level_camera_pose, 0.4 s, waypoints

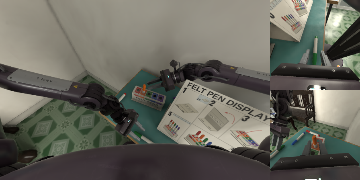R 82 405 325, -89 46 -2, -2 1 100, 26. L 23 487 93, 61 71 -37, -52 0 -86, 38. Base. Camera 535, 0 81 59, 100 0 0
R521601331411546498498501600026 L506622273561571463448500414038 B500500500

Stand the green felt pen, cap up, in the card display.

R539578332442581498498500600038 L506622273561571464448500414038
